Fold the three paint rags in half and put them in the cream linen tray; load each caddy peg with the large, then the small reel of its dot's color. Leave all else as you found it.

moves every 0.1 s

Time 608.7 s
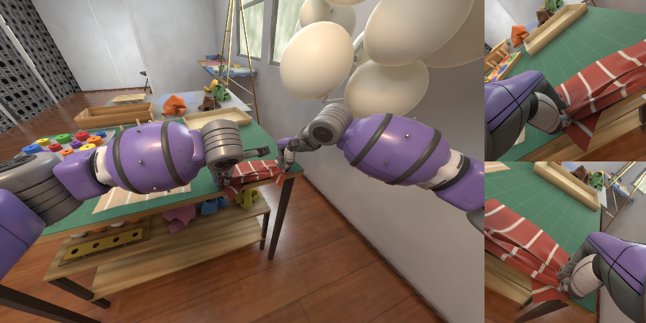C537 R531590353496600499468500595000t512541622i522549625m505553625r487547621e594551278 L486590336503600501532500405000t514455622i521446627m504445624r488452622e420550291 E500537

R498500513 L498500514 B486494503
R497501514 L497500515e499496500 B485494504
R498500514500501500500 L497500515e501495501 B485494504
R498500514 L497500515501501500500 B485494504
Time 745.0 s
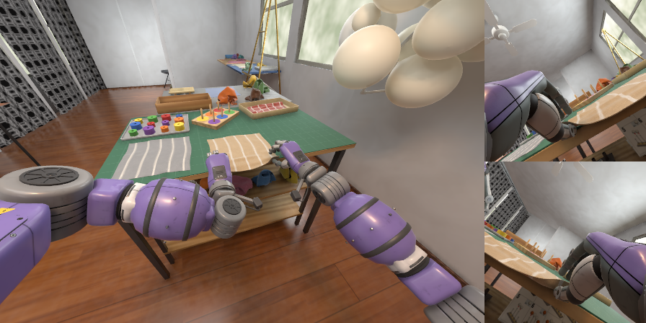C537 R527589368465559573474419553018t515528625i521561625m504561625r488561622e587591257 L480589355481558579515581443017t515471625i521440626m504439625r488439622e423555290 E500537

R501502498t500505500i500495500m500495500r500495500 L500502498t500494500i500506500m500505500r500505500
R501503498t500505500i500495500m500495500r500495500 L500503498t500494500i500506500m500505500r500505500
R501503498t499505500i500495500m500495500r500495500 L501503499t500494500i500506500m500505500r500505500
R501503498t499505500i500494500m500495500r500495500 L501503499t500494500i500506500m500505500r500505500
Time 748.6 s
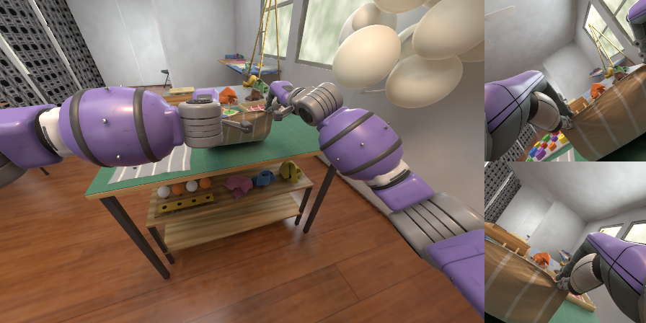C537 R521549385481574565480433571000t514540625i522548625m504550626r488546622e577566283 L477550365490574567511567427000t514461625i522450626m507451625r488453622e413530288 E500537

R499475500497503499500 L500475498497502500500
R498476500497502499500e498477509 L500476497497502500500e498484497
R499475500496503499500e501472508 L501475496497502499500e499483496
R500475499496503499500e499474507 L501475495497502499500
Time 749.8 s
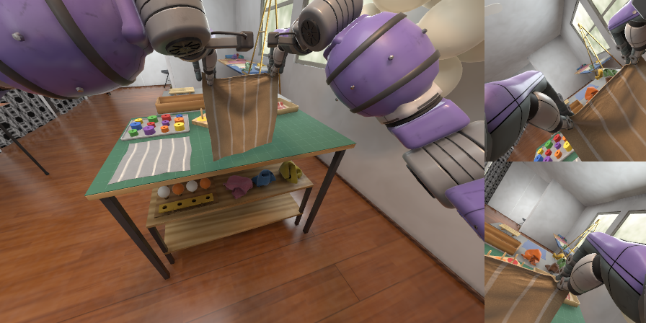C537 R520523382490582556487443581000t515540625i522548625m504550626r488546622e573539291 L479523357495582557506558419000t514461625i522450626m508450626r488453622e413514284 E500537

hold
hold
hold
hold
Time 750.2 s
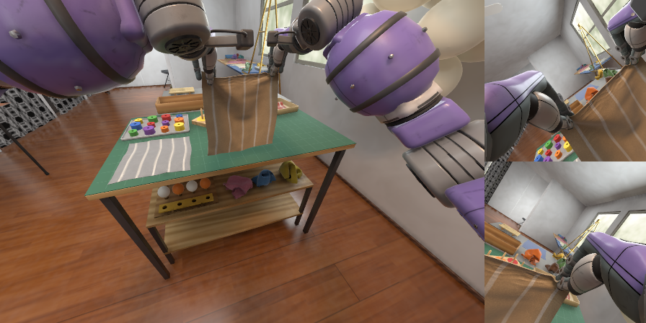C537 R520523382491582556487443581000t515540625i522548625m504550626r488546622e573539291 L479523357495582557506558419000t514461625i522450626m508450626r488453622e413514284 E500537

hold
hold
hold
hold
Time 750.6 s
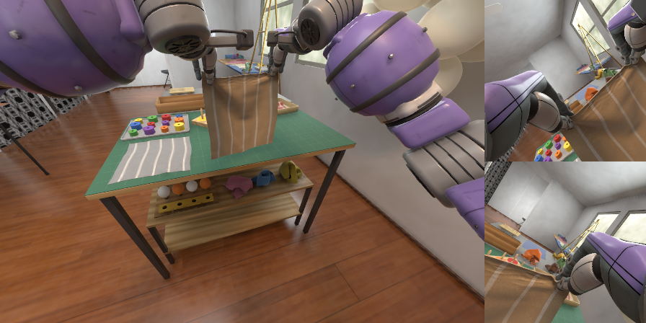C537 R520523382490582557487443581000t515540625i522548625m504550626r488546622e573539291 L479523357495582558506558419000t514461625i522450626m508450626r488453622e413514284 E500537

hold
hold
hold
hold
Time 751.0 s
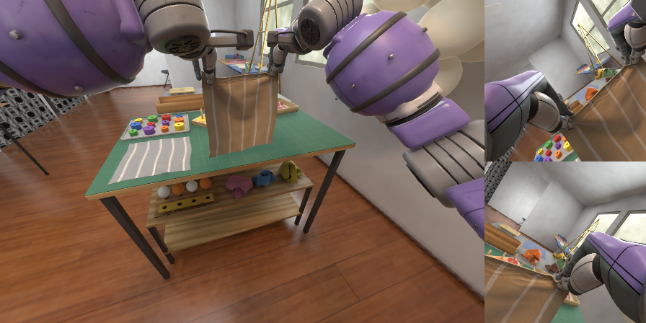C537 R520523382490582557487443581000t515540625i522548625m504550626r488546622e573539291 L479523357495582558506558419000t514461625i522450626m508450626r488453622e413514284 E500537

hold
hold
hold
hold
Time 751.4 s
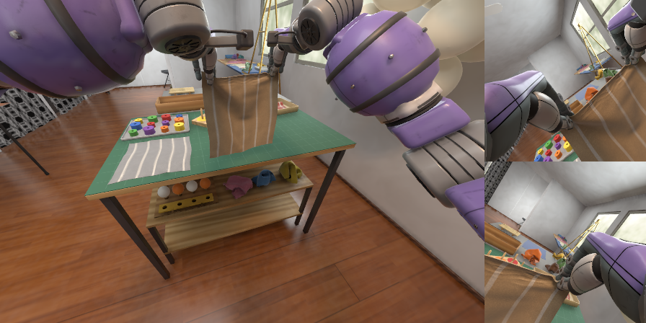C537 R520523382491582557487443581000t515540625i522548625m504550626r488546622e573539291 L479523357495582558506558419000t514461625i522450626m508450626r488453622e413514284 E500537

hold
hold
hold
hold
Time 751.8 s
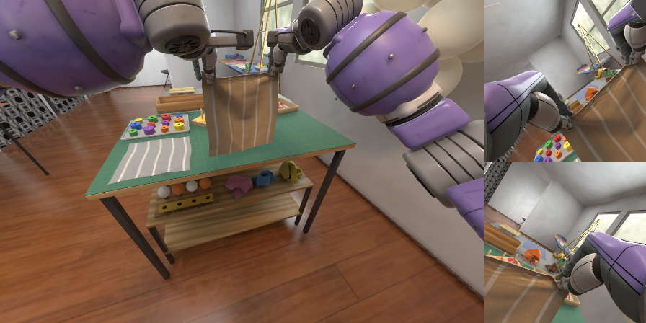C537 R520523382491582557487443581000t515540625i522548625m504550626r488546622e573539291 L479523357495582558506558419000t514461625i522450626m508450626r488453622e413514284 E500537

hold
hold
hold
hold
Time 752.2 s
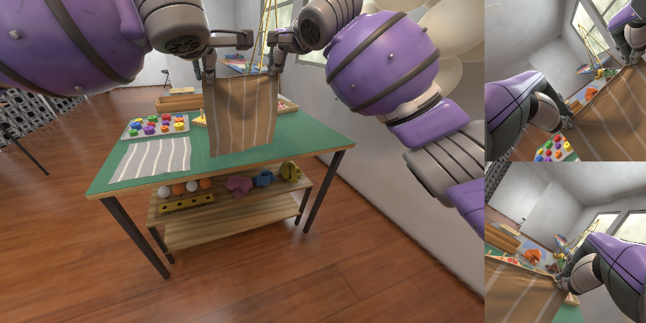C537 R520523382491582557487443581000t515540625i522548625m504550626r488546622e573539291 L479523357495582558506558419000t514461625i522450626m508450626r488453622e413514284 E500537

hold
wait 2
B502500500
B507499499
L500500501 B515499498
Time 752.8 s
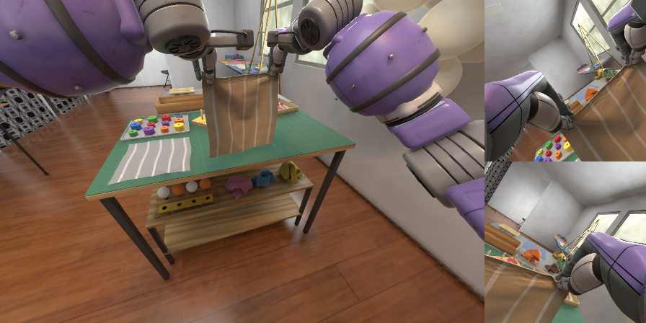C537 R520522382491582557487443581000t515540625i522548625m504550626r488546622e573539292 L479523357495582558506558419000t514461625i522450626m508450626r488453622e413514285 E500537

R501501502 B524498496
B532497495
B539496494
B546496493
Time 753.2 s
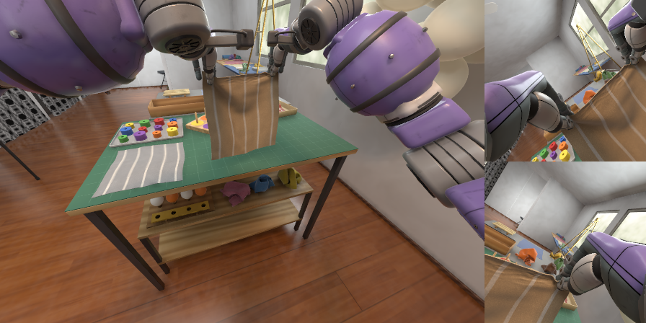C537 R520522382491582557487443581000t515540625i522548625m504550626r488546622e574539294 L479523357495582558506558419000t514461625i522450626m508450626r488453622e413514287 E500537

B552495492
B557495492
B562494491
B566494490
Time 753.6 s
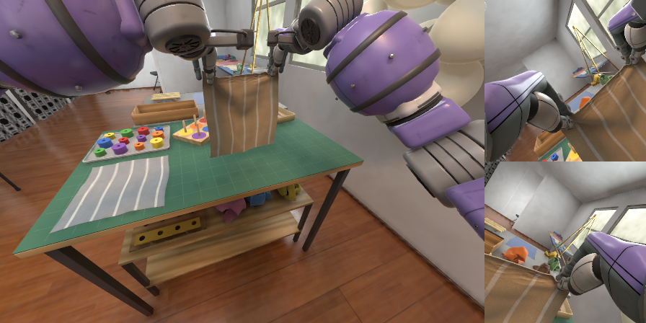C537 R520522382491582557487443581000t515540625i522548625m504550626r488546622e573539291 L479522357495582558506558419000t514461625i522450626m508450626r488453622e413514284 E500537

B567494490
B568494490
B569493490
B567493490
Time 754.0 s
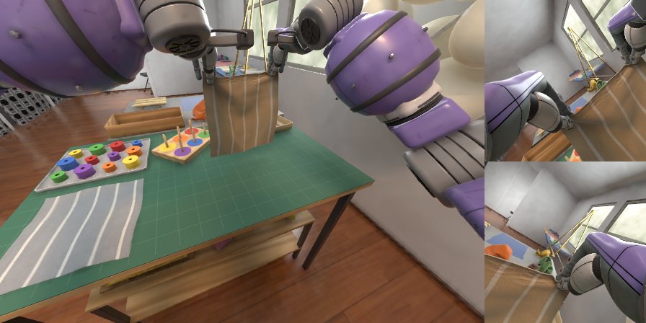C537 R520522382491582557487443581000t515540625i522548625m504550626r488546622e573539291 L479523357495582558506558419000t514461625i522450626m508450626r488453622e413514284 E500537

B566494490
B563494490
B559494491
B554495492
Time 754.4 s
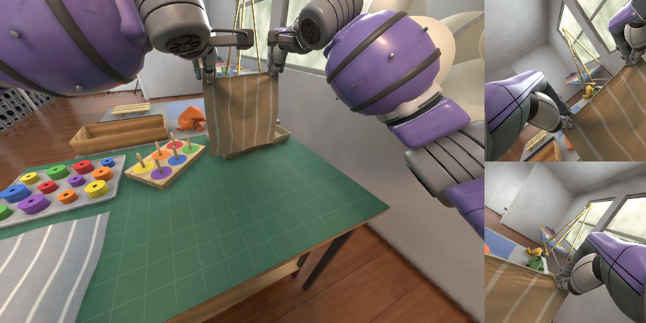C537 R520523382491582556487443581000t515540625i522548625m505550626r488546622e573539291 L479523357495582557506558418000t514461625i522450626m508450626r488453622e413514284 E500537

B548496493
B543496494
B536497495
B529497496
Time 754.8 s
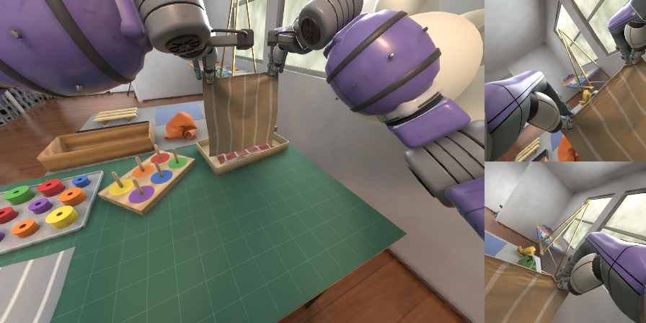C537 R520523382490582556487443581000t515540625i522548625m505550626r488546622e573539291 L479523357495582557506558418000t514461625i522450626m508450626r488453622e413514283 E500537

B520498497
B512499498
hold
hold
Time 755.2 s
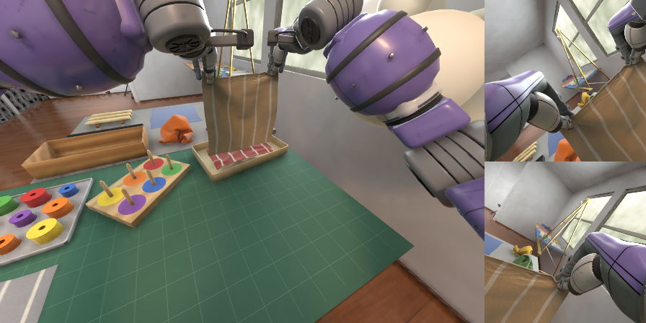C537 R520523382490582556487443581000t515540625i522548625m505550626r488546622e573539291 L479523357495582557506558418000t514461625i522450626m508450626r488453622e413514284 E500537

hold
hold
hold
hold
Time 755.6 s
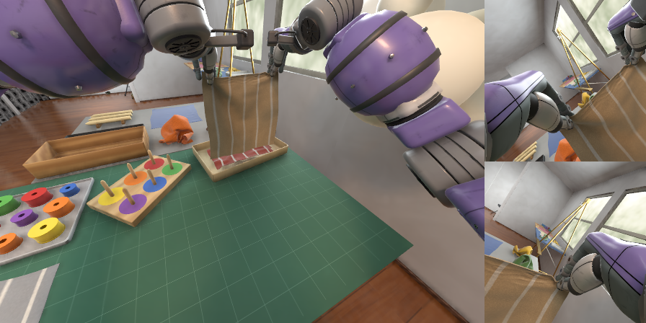C537 R520523382491582556487443581000t515540625i522548625m505550626r488546622e573539291 L479523357495582557506558419000t514461625i522450626m508450626r488453622e413514284 E500537

hold
hold
R500500500
hold
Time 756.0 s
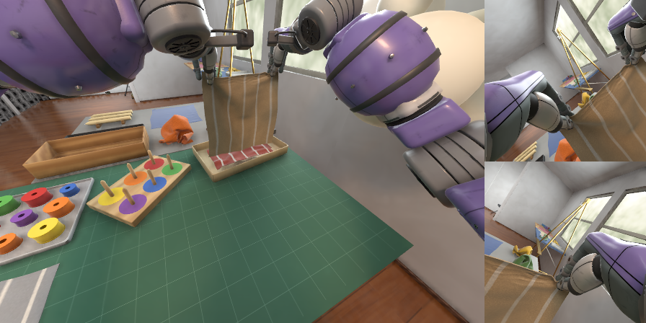C537 R520522382491582556487443581000t515540625i522548625m505550626r488546622e573539291 L479523357495582557506558419000t514461625i522450626m508450626r488453622e413514284 E500537

R501500500499499500500 L502500499499499500500
R502501500498499500500 L504501497497498500500
R503502501496498499500 L506502496496498499500
R503503501495497499500 L507503495495497499500
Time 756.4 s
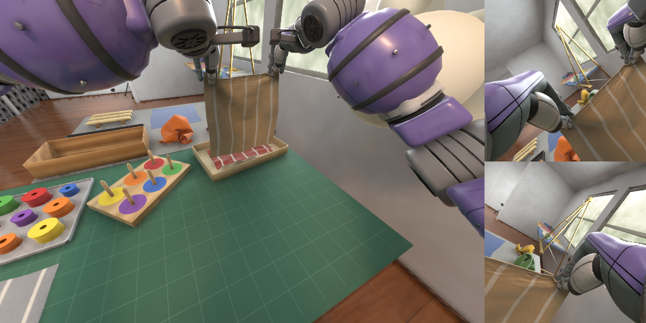C537 R521523382490584554485445582000t515540625i522548625m505550626r488546622e573538291 L481523356495584555508555417000t514461625i522450626m508450626r488453622e415513285 E500537

R504505501495497499500 L507505495494496500500
R505507502495497499500 L509507495495496500500
R504509502496497499500 L508508496496496499500
R503510502497498499500 L506510497497497499500
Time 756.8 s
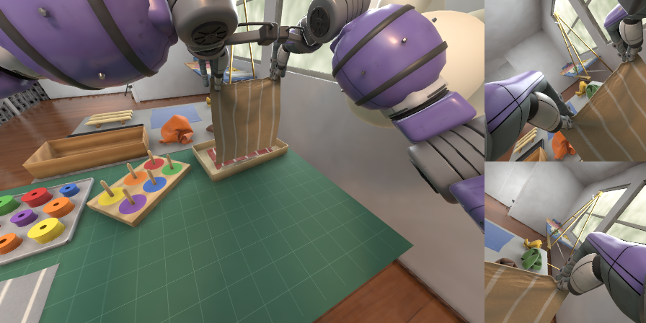C537 R522526382489588547480452585000t515540625i522548625m505550626r488546622e573537291 L484526353492588548514548414000t514461625i522450626m508450626r488453622e420512287 E500537

R504512503498498499500 L505512499498498500500
R504514503 L506514500499498500500
R502515503500498500500 L504514501
R500514504 L501514502500499500500
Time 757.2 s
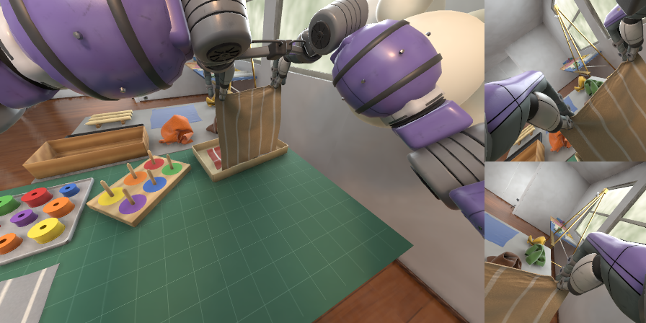C537 R524532383488588545477453585000t515540625i522548625m505550626r488546622e575540290 L486532353491588546517547413000t514461625i522450626m508450626r488453622e422515289 E500537

R497512507500498500500 L497512506500499500500e501502501
R496510510 L494510511500498500500
R495508511500499500500 L493509513
R495509510501499500500 L493509513
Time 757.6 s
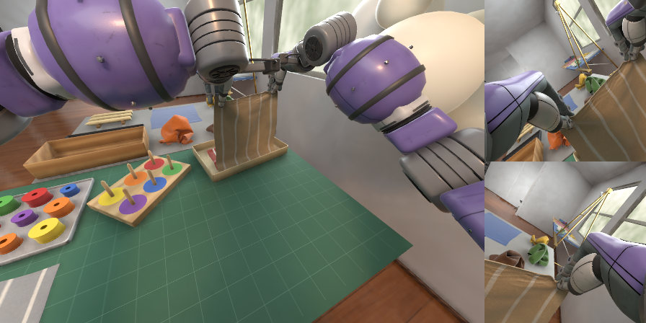C537 R522537387487588545476453585000t515540625i522548625m504550626r488546622e572542291 L484537357490588546519547414000t514461625i522450626m508450626r488453622e422517289 E500537

R495510509 L493509512501499501500
R495510509502499500500 L494510511502499501500
R495510509502499501500e499501500 L494510510502499500500
R495511508502499501500 L493510510502499500500
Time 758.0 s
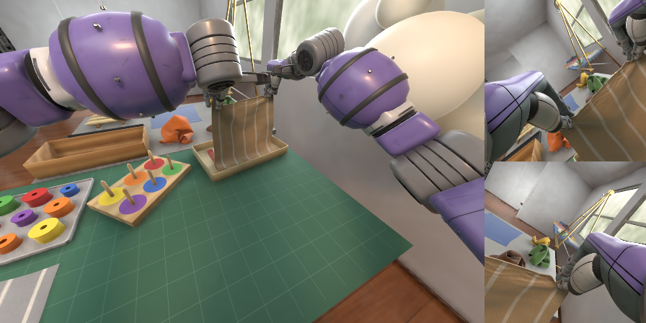C537 R520541391486587547475451583000t515540625i522548625m505550626r488546622e571543292 L481541362489587547520549415000t514461625i522450626m508450626r488453622e422520290 E500537

R496510508 L493510510
R495510508501500500500 L494511510502500500500
R495511509502499500500 L494512510
R494512508e496500501 L494511510501499501500
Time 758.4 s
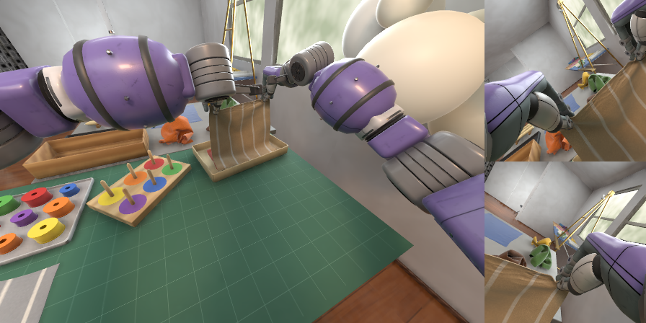C537 R518545395485586549474449582000t515540625i522548625m505550626r488546622e568544292 L479546367488586549520551416000t514461625i522450626m508450626r488453622e420523290 E500537

R495511508501499501500e497497501 L494510510501499501500
R495510508e496498501 L494511509501499500500
R495512508501500500500e493502502 L493512509502499500500
R495512508502500500500 L493512510
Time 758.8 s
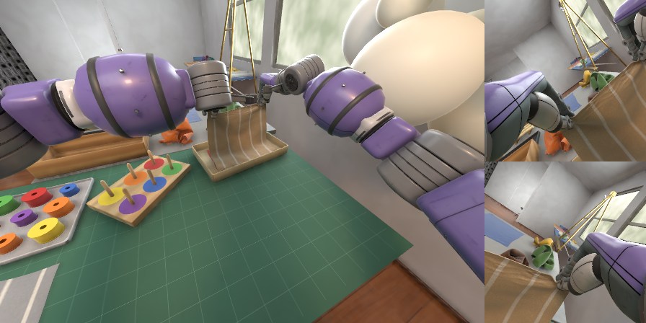C537 R516550398484585549474448581000t514540625i522548625m505550626r488546622e566544293 L476550371487585550521552417000t514461625i522450626m508450626r488453622e420526290 E500537

R495511508 L494511510502500500500
R495511508502500501500 L494511509
R494511508e494499502 L493511509502499501500e501503499
R495512508502500500500e494498502 L494511509502499501500
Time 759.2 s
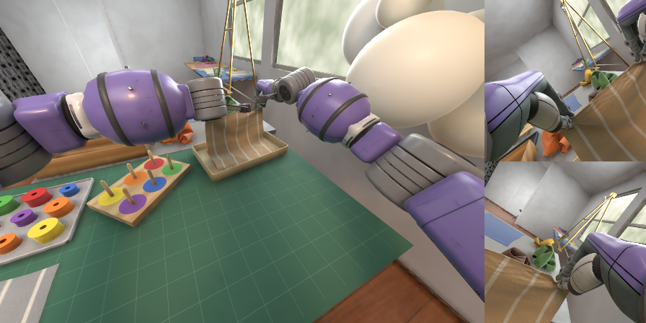C537 R513555402483584552474446580000t514540625i522548625m505550626r488546622e563545294 L473555376486584553521555419000t514461625i522450626m508450626r488453622e420529290 E500537

R496511508502500501500 L495511509502499500500
R495512508502500501500 L494512510502499500500
R494512508502500501500 L493511510502500501500
R495511508502500500500e490498501 L494510509502500501500
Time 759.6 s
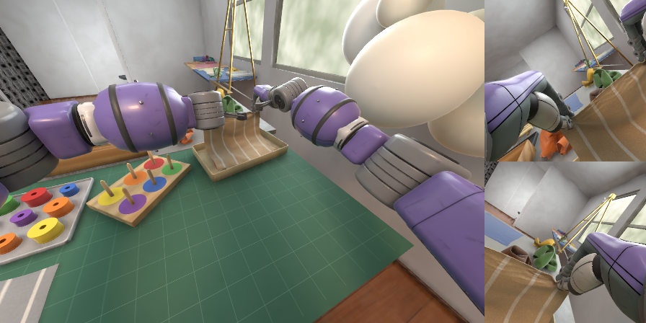C537 R511560406482582554475443578000t514540625i522548625m505550626r488546622e558546294 L470560380485582555521557421000t514461625i522450626m507450626r488453622e420532291 E500537

R495510507502500500500e491496501 L494511508502500501500
R497507506502500501500e492498501 L496509507502500500500
R497507505502500501500e493500501 L496507505502500500500
R498505504e494499501 L498504504
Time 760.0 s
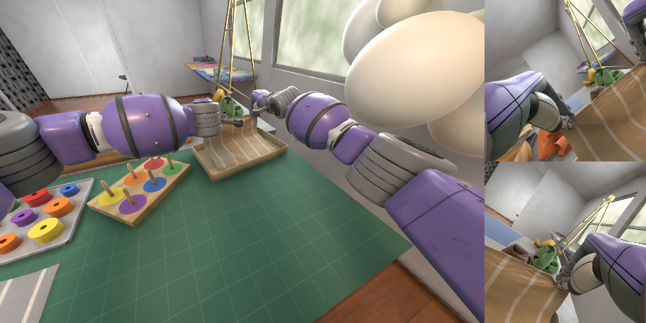C537 R509564409481580557475440576000t514540625i522548625m505550626r488546622e555545295 L468564383484580558521560423000t514461625i522450626m507451625r488453622e420534291 E500537

Re497499501
hold
hold
hold
R501498499 L501499498
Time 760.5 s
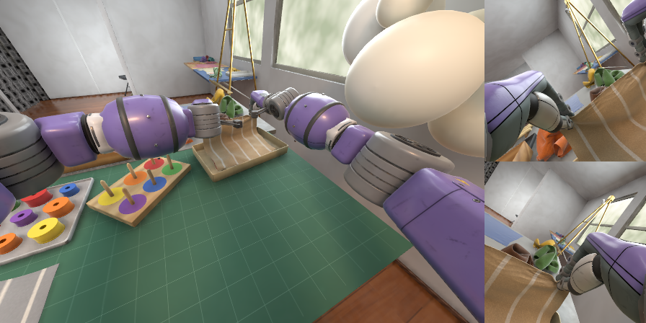C537 R509565409481580557475440576000t514540625i522548625m505550626r488546622e554544295 L468564384484580558521560423000t514461625i522450626m507451625r488453622e420535291 E500537

R502497497 L502498496
R503496494499500499500e512494499 L503496494499500500500
R505496492497500499500e515492497 L505495492497500499500
R506496490497500499500e516495498 L506496490497500499500
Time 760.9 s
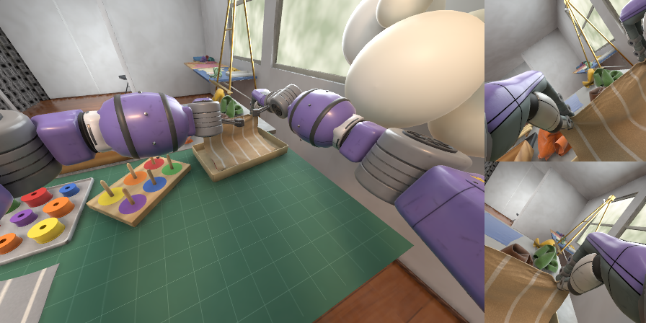C537 R510563407482581556475441577000t514540625i522548625m505550626r488546622e558543295 L469563382484581557521559422000t514461625i522450626m507450625r488453622e420534291 E500537

R507497489497500499500 L507498489497499499500
R507499488496500499500 L507500489496499499500
R508501488496500499500 L508500488496499499500
R508503488496500498500 L508502488496499499500
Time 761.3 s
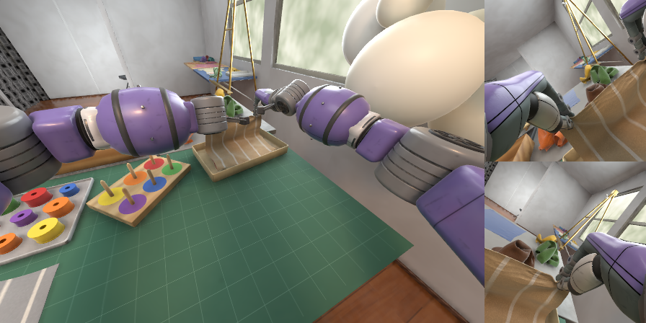C537 R513562402483584551474446580000t514540625i522548625m505550626r488546622e566542293 L472563376485584552523554419000t514461625i522450626m507450625r488453622e420533291 E500537

R508504488496500498500 L508503488496498499500
R507504488496500499500 L508504489496498499500
R507504489496500499500 L508505489496498499500
R507505489496499499500 L507506489496498499500e504497501
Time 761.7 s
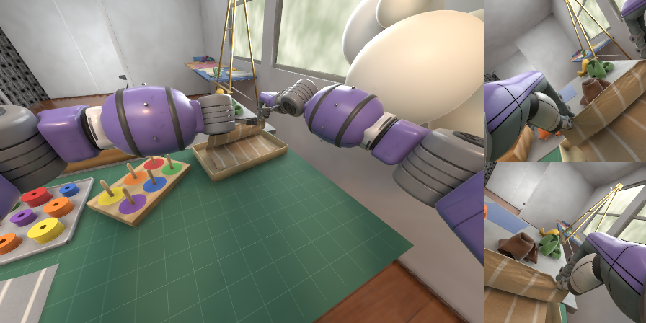C537 R517564396485587546473451583000t515540625i522548625m504550626r488546622e572542291 L476564371485587546526549417000t514461625i522450626m507450626r488453622e422533292 E500537

R507506489496499499500 L506506490496498499500
R507508490496499499500 L507507491496499499500
R507509490496499499500 L507509491496499499500
R506509491497499498500 L506509491497498499500
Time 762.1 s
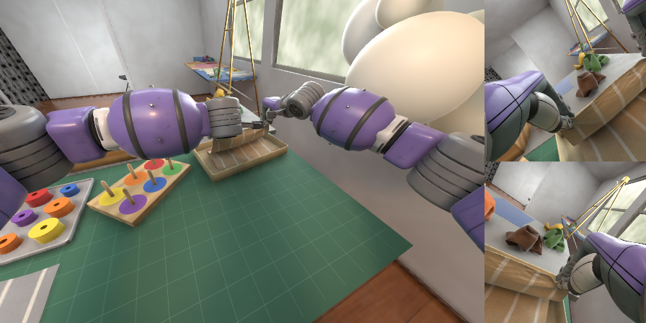C537 R520568391486590541471457585000t515540625i522548625m504550626r488546622e576542290 L479568366486590541529543415000t514461625i522450626m507450626r488453622e424533292 E500537

R506509491497499498500 L505509492497498498500
R505510491496500499500 L505510493497499498500
R505510492496500499500 L505510493497499499500
R504510494 L504510494497499500500
